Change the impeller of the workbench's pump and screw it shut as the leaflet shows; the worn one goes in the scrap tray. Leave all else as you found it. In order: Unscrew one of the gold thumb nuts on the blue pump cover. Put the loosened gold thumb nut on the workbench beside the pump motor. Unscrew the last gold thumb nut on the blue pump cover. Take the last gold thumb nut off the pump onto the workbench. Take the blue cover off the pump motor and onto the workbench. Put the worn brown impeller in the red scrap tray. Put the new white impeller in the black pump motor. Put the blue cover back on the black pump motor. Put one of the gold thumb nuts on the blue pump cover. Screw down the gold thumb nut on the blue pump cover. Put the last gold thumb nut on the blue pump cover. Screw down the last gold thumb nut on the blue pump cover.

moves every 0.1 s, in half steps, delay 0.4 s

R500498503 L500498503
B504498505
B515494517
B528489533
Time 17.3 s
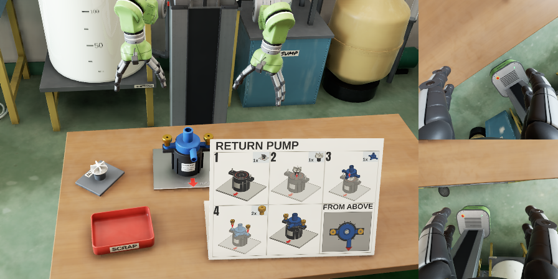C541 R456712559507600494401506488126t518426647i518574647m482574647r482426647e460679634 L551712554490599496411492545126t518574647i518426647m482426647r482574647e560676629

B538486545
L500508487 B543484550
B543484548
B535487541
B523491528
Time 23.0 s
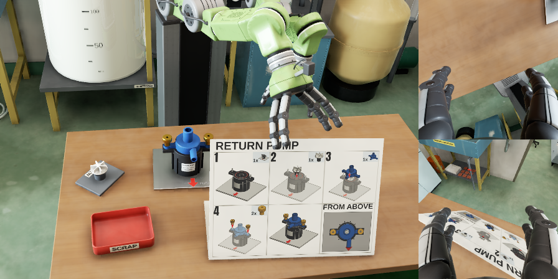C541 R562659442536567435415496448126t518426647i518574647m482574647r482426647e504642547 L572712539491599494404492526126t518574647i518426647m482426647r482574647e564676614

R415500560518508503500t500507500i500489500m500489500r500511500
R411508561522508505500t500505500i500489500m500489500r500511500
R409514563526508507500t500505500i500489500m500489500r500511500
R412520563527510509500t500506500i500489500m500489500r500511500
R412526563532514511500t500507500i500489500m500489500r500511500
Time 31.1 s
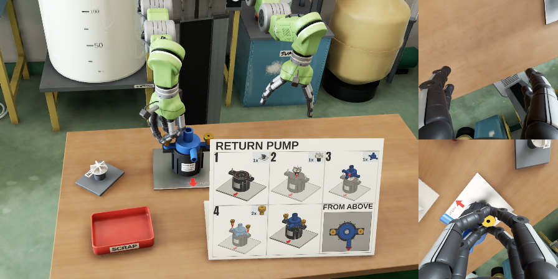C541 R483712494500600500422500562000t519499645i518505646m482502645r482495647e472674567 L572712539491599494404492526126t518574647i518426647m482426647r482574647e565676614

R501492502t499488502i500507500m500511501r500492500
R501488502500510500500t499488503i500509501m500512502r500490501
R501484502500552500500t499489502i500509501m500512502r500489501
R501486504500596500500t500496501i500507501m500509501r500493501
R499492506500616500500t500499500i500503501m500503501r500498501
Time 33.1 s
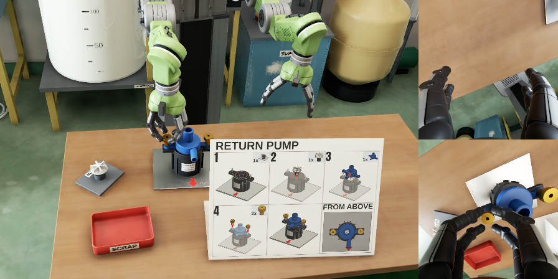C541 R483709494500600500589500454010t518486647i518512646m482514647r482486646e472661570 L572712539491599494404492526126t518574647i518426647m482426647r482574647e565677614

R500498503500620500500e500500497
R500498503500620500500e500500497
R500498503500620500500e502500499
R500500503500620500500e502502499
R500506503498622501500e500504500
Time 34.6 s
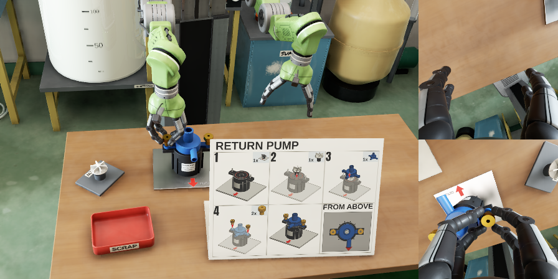C541 R482712495500600501403500523011t518486647i518513647m482514647r482489646e471662570 L572712539491599494404492526126t518574647i518426647m482426647r482574647e564677614

R500500503498500501500t500506500i500495500m500494500r500504501
R500498503498492501500t500505500i500494500m500494500r500505500
R500498503500450500500t500504498i500494498m500494498r500505498
R500498503500404500500t500508496i500488494m500488494r500512494
R500498503500384500500t500512495i500483492m500483492r500516492
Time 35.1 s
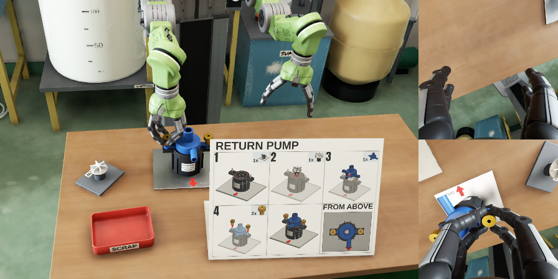C541 R483712494500600500403500523002t518492647i518510647m482510647r482491647e471662570 L572712539491599494404492526126t518574647i518426647m482426647r482574647e565677614

R501498502500380500500t500512495i500483492m500483492r500517492
R501498502500380500500
R501498502500380500500
R501498502500380500500
R501498502500378500500
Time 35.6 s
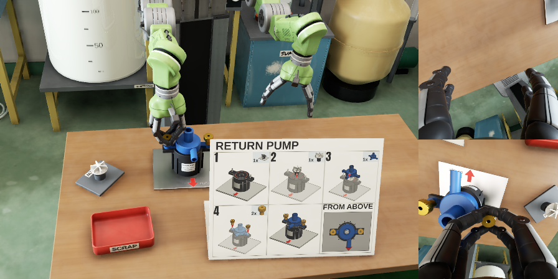C541 R483712494500600500416500445000t519496647i518507647m482506647r482494646e472665569 L572712539491599494404492526126t518574647i518426647m482426647r482574647e565677614

R501498502500380500500e501508494
R503498503500380500500
R503498503502380499500e502502493
R501498502502378499500e500498497
R503498503500378500500e502496499
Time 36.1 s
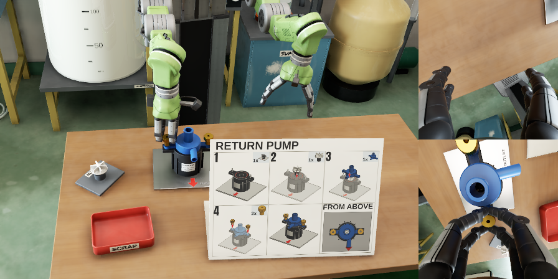C541 R482712494500600500502500400000t519496647i518507647m482505647r482494646e472669568 L572712539491599494404492526126t518574647i518426647m482426647r482574647e565677614

R503498503500380500500e503500497
R503498503500380500500e502500496
R503498503500380500500e503500497
R500498503500380500500t499507496i500488494m500487493r500514493e503502497
R500498503500380500500m500487494r500514494e502502496
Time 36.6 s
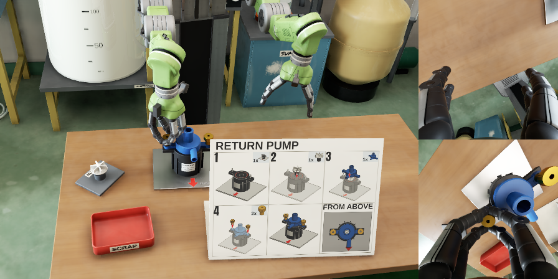C541 R483712494500600500591500458000t519496647i518507647m482505647r482494647e472670568 L572712539491599494404492526126t518574647i518426647m482426647r482574647e564676614

R501498502500378500500r500515493e503500497
R501498502500378500500t499508496i500486493m500485492r500516492e503498497
R501498502499380498500e502498499
R501498502499380498500e502502499
R501498502498380501500e502502499
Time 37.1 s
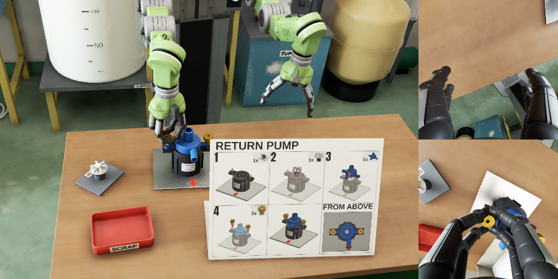C541 R483712494500600500569500572000t519498645i518505646m482505647r482494647e472670568 L572712539491599494404492526126t518574647i518426647m482426647r482574647e565677614

R501498502498380501500
R503498503500380500500
R501498502500388500500
R501500502500430500500
R503498503500474500500i500484492
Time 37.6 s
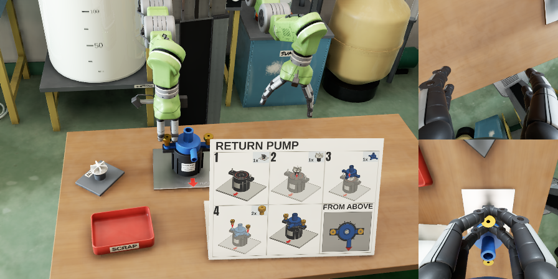C541 R483712494500600500476500597000t519499645i518505647m482505646r482494646e472670568 L572712539491599494404492526126t518574647i518426647m482426647r482574647e565677614

hold
hold
hold
R503496503t499502498i500490495m500490495r500510495
R501492502t499494500i500500498m500500498r500500498
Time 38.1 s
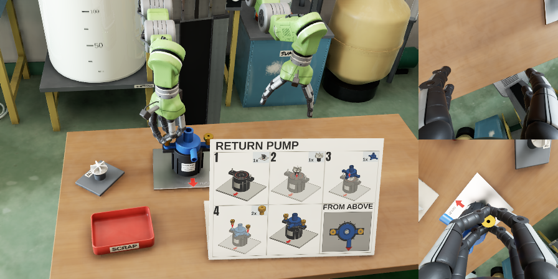C541 R483712494500600500422500562000t519499645i518506647m482506646r482495646e472673567 L572712539491599494404492526126t518574647i518426647m482426647r482574647e565677614

R501488502500510500500t499488501i500507500m500507500r500493500
R503484503498552501500t499488502i500510501m500507500r500492500
R501484504498596501500t500489502i500509501m500506501r500492501
R501492504500616500500t500496501i500507501m500504500
R500498503500620500500t500499500i500502500m500502500r500499500
R498500501500620500500t500502500i500499500
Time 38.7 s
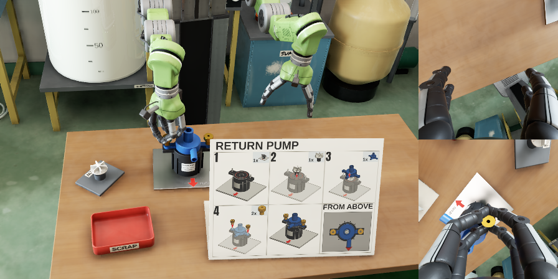C541 R483710494500600500427500568001t518491645i518509646m482510646r482491646e472671567 L572712539491599494404492526126t518574647i518426647m482426647r482574647e564677614

R498498501500620500500m500499500
R500498503500618500500m500499500
R501498504500620500500
R501498504500620500500e502490499
R501498502500620500500e502500496
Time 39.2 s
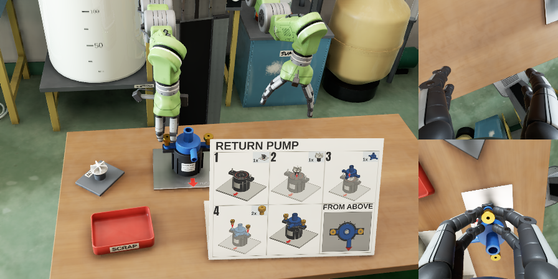C541 R483709494500600500514500599014t518485647i518516647m482514647r482486646e472665569 L572712539491599494404492526126t518574647i518426647m482426647r482574647e565677614

R501500502500620500500m500501500e502502496
R500498500500620500500e500500497
R500498503500620500500e500502497
R500496503500620500500e500500497
R500498503500620500500e500498497
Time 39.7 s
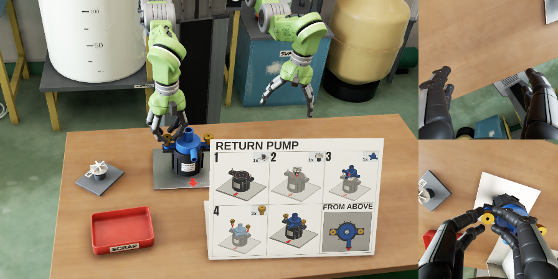C541 R483709494500600500598500520011t518486647i518514647m482513646r482486646e472661570 L572712539491599494404492526126t518574647i518426647m482426647r482574647e565677614

R500498503500620500500e500500497
R500500503500620500500e500504497
R500500503500620500500e500500497
R500498503500620500500e500498497
R500496503500622500500e500500497
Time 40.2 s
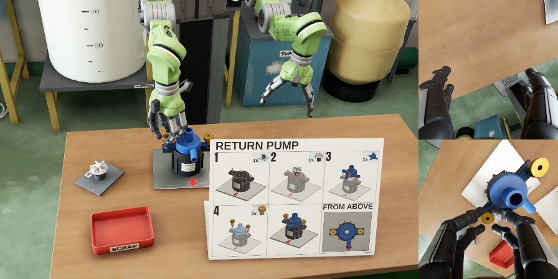C541 R483709494500600500560500420011t518486647i518513647m482514646r482486646e471661569 L572712539491599494404492526126t518574647i518426647m482426647r482574647e565677614

R500498503500620500500e500504497
R501498502498620501500e502502499
R501504502500620500500e502502499
R501510504500620500500e500504500
R500512503500620500500e500502500
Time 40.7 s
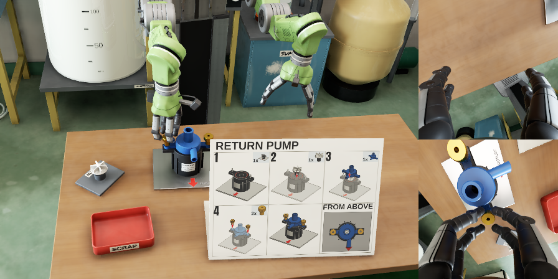C541 R483709494500600500454501411011t518486647i518514647m482514646r482486646e471661569 L572712539491599494404492526126t518574647i518426647m482426647r482574647e565677614

R500508503500612500500e500500500
R500502503500570500500e502500499
R501500504498526501500
hold
Rr500497501
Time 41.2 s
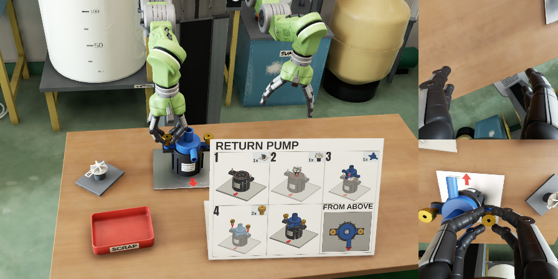C541 R483711494500600500400500491011t518486647i518514647m482514646r482486646e471662570 L572712539491599494404492526126t518574647i518426647m482426647r482574647e565677614

R503500500t500503500i500497500m500498500r500500501
Rt500505500i500495500m500496500r500503501
Rt500505500i500495500m500496500
Rt500505500i500495500m500495500r500504500
R501498504500500500500t500505500i500495500m500500501r500499500
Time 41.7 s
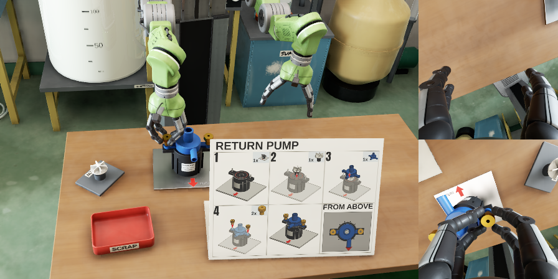C541 R482711494500600500403500523010t518487647i518513647m482513646r482489646e471662570 L572712539491599494404492526126t518574647i518426647m482426647r482574647e565677614

Rt500502499i500496499m500497499r500503499
R500498503t500506497i500490496m500490496r500510496
Rt500508496i500487494m500487494r500513495
R500498503500492500500
R501498502500450500500i500489495m500490496
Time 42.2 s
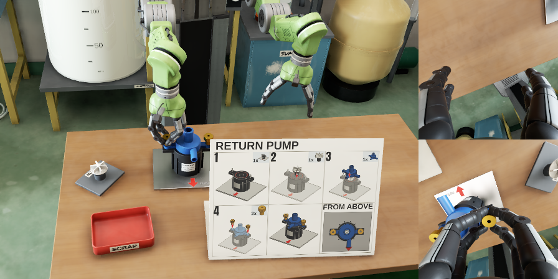C541 R483712494500600500403500523000t518493647i518508647m482511647r482491647e471662570 L572712539491599494404492526126t518574647i518426647m482426647r482574647e565677614

R501498502500406500500
R500498503500384500500t500507497r500510496
R500498503500380500500t500508497i500487494m500489495r500512495
R501498502500380500500t500509496i500485493m500487494r500513494
R501498502500380500500i500485492r500514493
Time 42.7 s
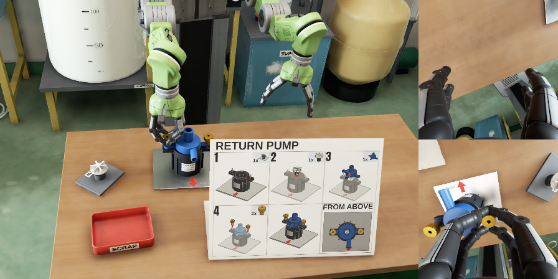C541 R483712494500600500401500487000t519495646i518507647m482507646r482495646e472663570 L572712539491599494404492526126t518574647i518426647m482426647r482574647e565677614

R501498502499378498500t500510495i500484492
R501498502499380498500
R501498502500380500500
R501498502500380500500e504504492
R501498502500378500500m500487494e502496496
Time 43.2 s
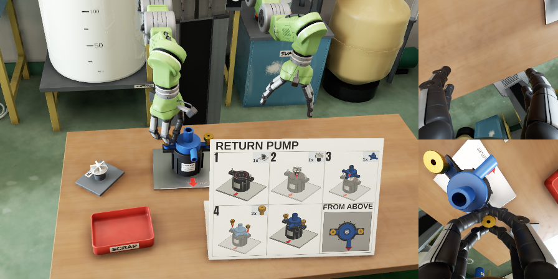C541 R483712495500600500458500409000t519495646i518506646m482506646r482495646e472667569 L572712539491599494404492526126t518574647i518426647m482426647r482574647e565677614

R503498503500380500500t499507496e500496497
R503498503500380500500e502500496
R501498502500380500500e503500495
R501498502500380500500i500488494e502498499
R501498502500380500500e502498499
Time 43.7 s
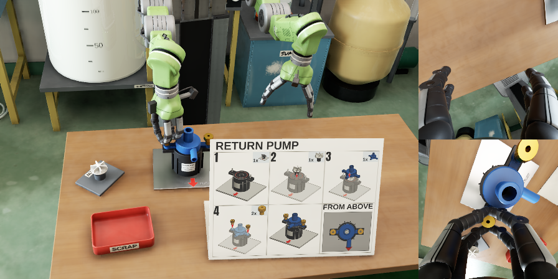C541 R483712494500600500564500423000t519497645i518504646m482506646r482495646e472670568 L572712539491599494404492526126t518574647i518426647m482426647r482574647e565676614

R501498502500378500500e502500499
R501498502500378500500e503502497
R501498502500380500500e502500499
R501498502500380500500e500498500
R503498503500380500500
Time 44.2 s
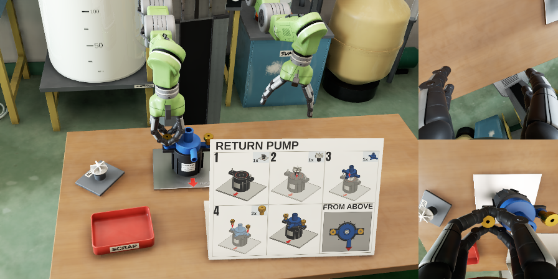C541 R483712494500600500594500535000t519497645i518504646m482506646r482495646e472670568 L572712539491599494404492526126t518574647i518426647m482426647r482574647e565677614

R503498503500380500500e502506496
R501498502499378498500e500498500 Le500502497
R503498503499380498500
R503498503498380501500i500486493
R503498503498388501500
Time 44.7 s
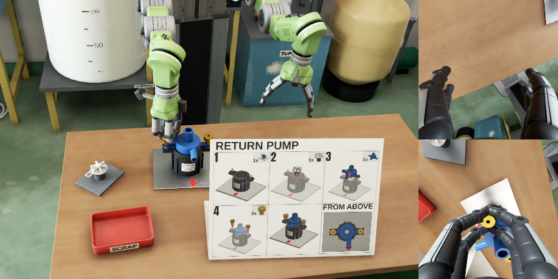C541 R483712494500600501509499600000t519498645i518504646m482506646r482495646e472671568 L572712539491599494404492526126t518574647i518426647m482426647r482574647e565676614

R503498503500430500500
R503498503500476500500
R503498503500496500500
hold
Ri500487493
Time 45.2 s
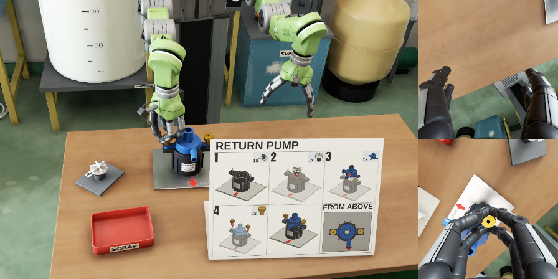C541 R483712494500600500425500566000t519498645i518505646m482506646r482495646e472673567 L572712539491599494404492526126t518574647i518426647m482426647r482574647e565677614

Rt499502499i500492496m500492496r500509496
R503496503t499495501i500502499m500500499r500499499
R503492503t499489502i500508501m500507501r500492501
R503488503500508500500t500488502i500510501r500492501
R501486504500550500500t500490502i500510501m500507501r500492501
R500486503500596500500t500496501i500507501
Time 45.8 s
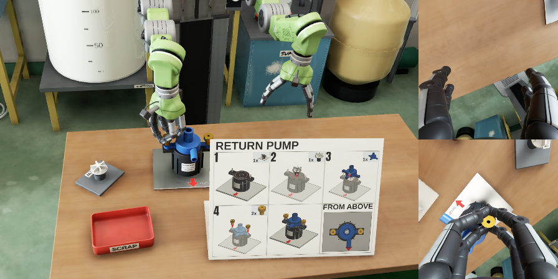C541 R483712494500600500422500562000t519498645i518504646m482507646r482495646e472673567 L572712539491599494404492526126t518574647i518426647m482426647r482574647e565677614

R500492503500618500500t499500500i500503500m500501500r500499500
R500496503498620501500t500502500i500499500
R500500503498620501500
R500498503500620500500i500498500
R500498503500620500500
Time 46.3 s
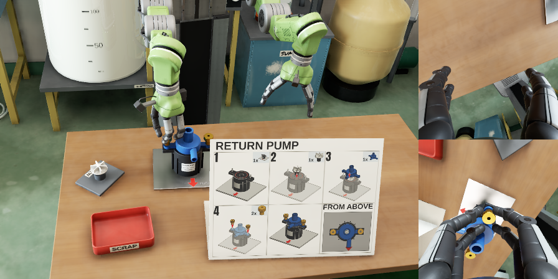C541 R483709494500600500459500591015t518485647i518516647m482514647r482486647e472669567 L572712539491599494404492526126t518574647i518426647m482426647r482574647e565677614

R500498503500620500500
R500498503500618500500e500492497
R501498502500620500500e501504494
R501498502500620500500e502502496
R501498502500620500500e500498497
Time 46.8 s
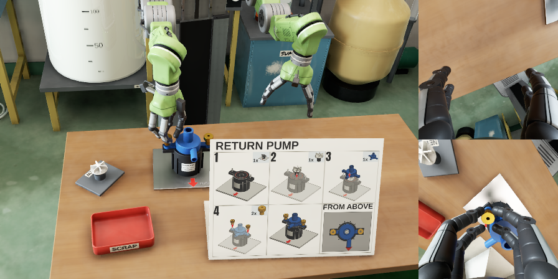C541 R483709494500600500573500569011t518487647i518514647m482514647r482486647e472661570 L572712539491599494404492526126t518574647i518426647m482426647r482574647e565677614

R500498503500620500500e500500497
R500498503500622500500e500502497
R500498503500620500500e500500497
R500498503500620500500e500500497
R501498502500620500500e500500497
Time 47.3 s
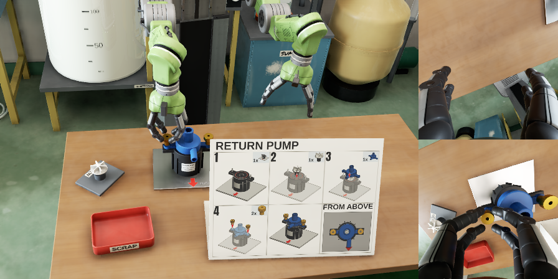C541 R483709494500600500597500475011t518487647i518514646m482513647r482486647e472661569 L572712539491599494404492526126t518574647i518426647m482426647r482574647e565677614

R501498502500620500500e502500499
R500498503500622500500e500500500
R498500504498620501500e500502500
R500500503498620501500e502502499
R501498502500620500500e500500497
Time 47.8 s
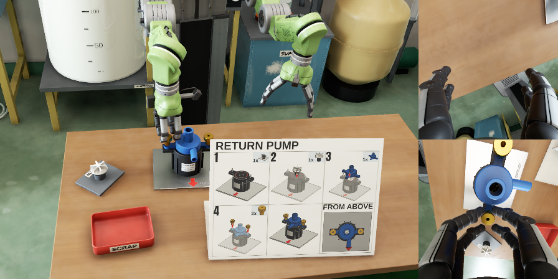C541 R483709494500600501520501402011t518487647i518514646m482513647r482486647e472661569 L572712539491599494404492526126t518574647i518426647m482426647r482574647e565677614

R501502502500620500500e500502497
R500510503500620500500e500506500
R501512504500620500500e500504503
R500508503500610500500e500504500
R500502503498570501500e502504499
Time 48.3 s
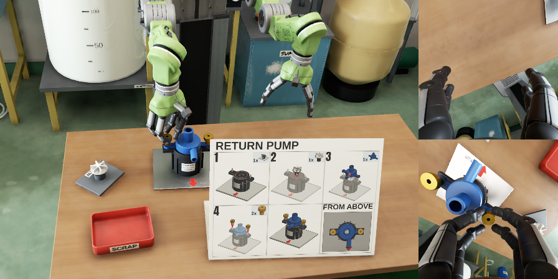C541 R483709494500600500420500440011t518487647i518514646m482513647r482486647e472661569 L572712539491599494404492526126t518574647i518426647m482426647r482574647e565677614

R500500503498526501500 Le502496499
Rr500498501
R503500503500500500500r500497501
R503500503t500504500i500497500m500497500r500501501
Rt500506499i500495500m500495500r500504500
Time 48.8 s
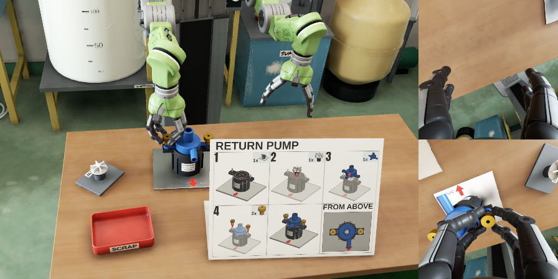C541 R482711494500600500403500522011t518487647i518514646m482513647r482488646e471662570 L572712539491599494404492526126t518574647i518426647m482426647r482574647e565677614

Rt500506499m500495500r500504500
Rt500506500i500495500m500495500r500505500
R500498503500492500500i500495500m500494500r500505500
R500498503500450500500i500494500
R500498503500406500500t500504498i500494497m500494497r500506497e502522493 Le500498497
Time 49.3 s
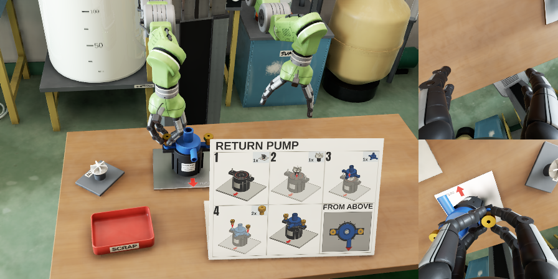C541 R483712494500600500403500523003t518492646i518511647m482510647r482491647e471662570 L572712539491599494404492526126t518574647i518426647m482426647r482574647e564676614

R501498502500384500500t500508497i500489495m500489495r500511495
R501498502500380500500t500510495i500484493m500485493r500515493
R501498502500378500500t499511495i500483492m500483492r500517492
R501498502499380498500i500483492
R501498502499380498500i500484492m500485492r500516492
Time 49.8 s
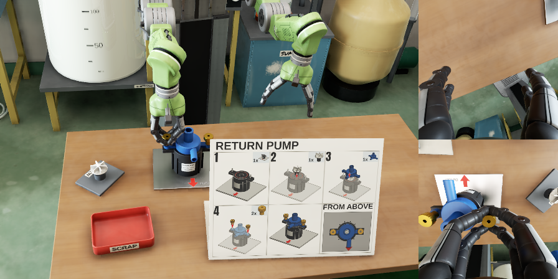C541 R483712494500600500406500466000t519495647i518508647m482507647r482494647e472666569 L572712539491599494404492526126t518574647i518426647m482426647r482574647e564676614

R501498502500380500500m500485493r500515493e501504494
R501498502500378500500t500510495
R501498502500380500500r500516493e503500495
R501498502500380500500e502496496
R503498503500380500500e503496497
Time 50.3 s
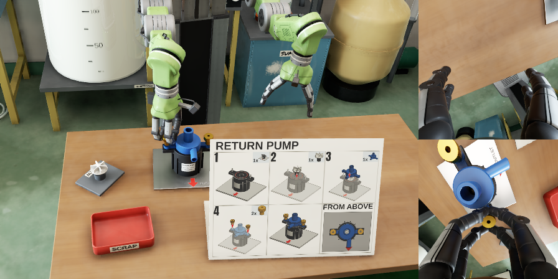C541 R483712495500600500491500400000t519496647i518507647m482506647r482494647e472670568 L572712539491599494404492526126t518574647i518426647m482426647r482574647e564676614

R503498503500380500500t499509495i500485493m500486493r500515493e502502496
R503498503500380500500e502502496
R503498503500380500500e502500496
R503498503500378500500t500511495i500483492m500484492r500517492e503498497
R503498503500378500500e502500496
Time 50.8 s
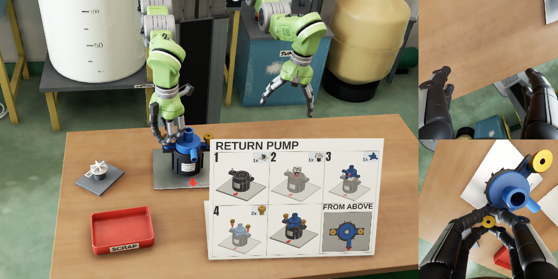C541 R482712494500600500586500448000t519496647i518507647m482506647r482494647e472670568 L572712539491599494404492526126t518574647i518426647m482426647r482574647e564676614

R501498502500380500500t499508496i500487493m500485492r500516492e502500496
R501498502500380500500t499506497i500489495m500488494r500513494e502500496
R501498502500380500500e502500499
R501498502500380500500t499507497i500488494m500486494r500515493e502500499
R501498502500380500500t499506497i500488494m500487494r500514493e502500499
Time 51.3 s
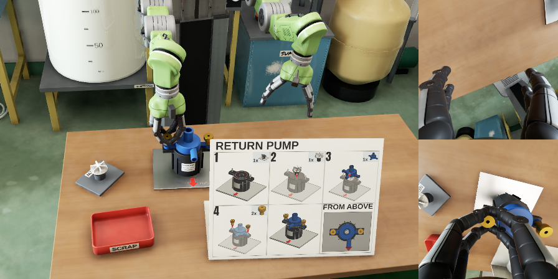C541 R483712494500600500589500545000t520498646i518505646m482505647r482494647e472670568 L572712539491599494404492526126t518574647i518426647m482426647r482574647e564676614

R503498503499380498500i500489495m500488495r500513494e502502499
R503498503499380498500t499504497r500512494e500502500
R503498503500380500500t499505498m500487494r500513494
R503498503500388500500t499506497i500487494r500514493
R501498502500428500500t499507497i500487493m500485493r500515493
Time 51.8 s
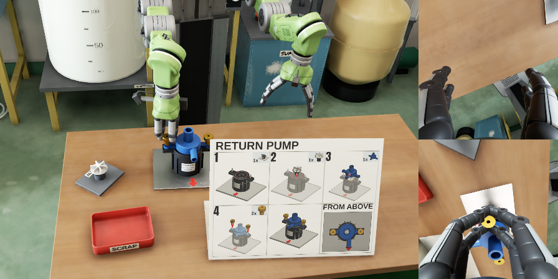C541 R483711494500600500487500599000t519499645i518506646m482506647r482494647e472670568 L572712539491599494404492526126t518574647i518426647m482426647r482574647e564676614

Rt499505498i500489495m500488495r500512495
R503498503498496501500m500488494r500512494
Rt499503498i500491496m500490495r500511495
Rt499502499m500491496r500510496
Ri500492496r500509496
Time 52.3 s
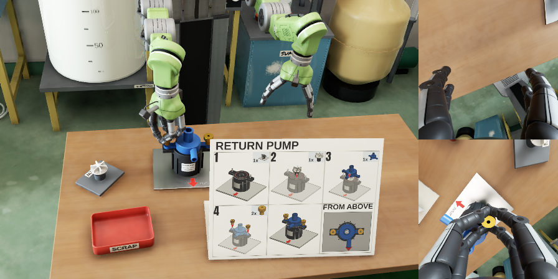C541 R483711494500600501422500563000t519499645i518506646m482506647r482495647e472672567 L572712539491599494404492526126t518574647i518426647m482426647r482574647e564676614

Rt499499500i500496498m500495497r500505497
R503496503t499493501i500503500m500502499r500498499
R501492502t499488501i500508500m500507499r500493499
R501488502499508498500t500488501i500509500m500507500r500492500
R501486504499550498500t500491500i500508500m500506500r500493500
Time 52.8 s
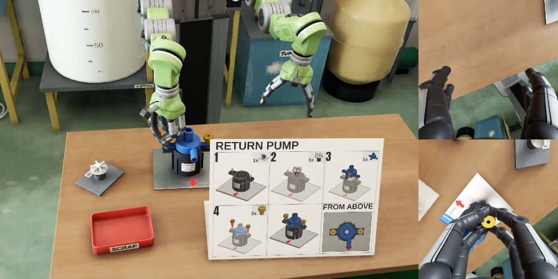C541 R483711494500600500422500562000t519498646i518505646m482506647r482494647e472672567 L572712539491599494404492526126t518574647i518426647m482426647r482574647e564676614

R499488506500594500500t500497500i500506500m500504500
R498492504501614502500t500501500i500502500m500501500r500499500
R498496501500620500500t500501500i500499500
R500498500500620500500t500501500
R501500502500620500500
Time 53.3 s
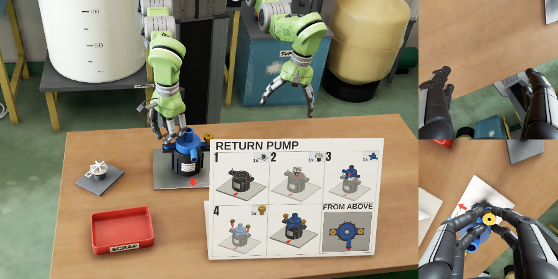C541 R483709494500600500440500580013t519485646i518514646m482514646r482487646e472671568 L572712539491599494404492526126t518574647i518426647m482426647r482574647e564676614

R500498503500618500500
R500498503500618500500e500488500
R500496503500618500500e500496497
R500498503500620500500e500500497
R501498502500620500500e502502496
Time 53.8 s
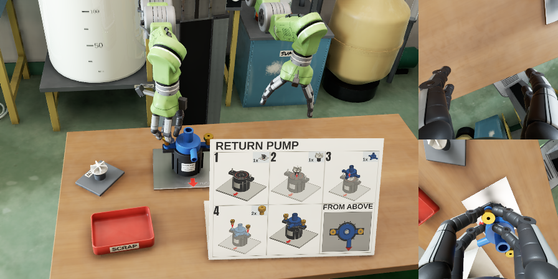C541 R483709494500600500555500584012t518486646i518514646m482514646r482486646e472662569 L572712539491599494404492526126t518574647i518426647m482426647r482574647e564676614

R501498502500620500500e502502496
R500498503500618500500e500498497
R500498503500620500500e500498497
R501498504500620500500e500500497
R501500504500620500500e502502496
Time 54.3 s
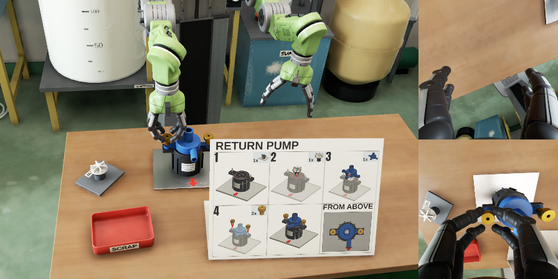C541 R483709494500600500599500488012t518486646i518514646m482514646r482486646e472662569 L572712539491599494404492526126t518574647i518426647m482426647r482574647e564676614

R501506502500620500500e500502497
R501510502500618500500e500504497
R500508503500618500500e500506500
R500506503500612500500e500504500
R500504503500572500500
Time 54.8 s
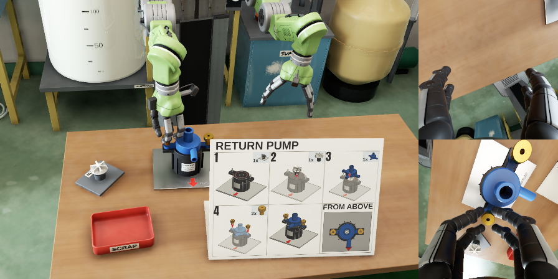C541 R483709494500600500543500410011t518486646i518514646m482514646r482486646e472661569 L572712539491599494404492526126t518574647i518426647m482426647r482574647e564676614

R500500503
hold
R500498503498500501500
hold
hold
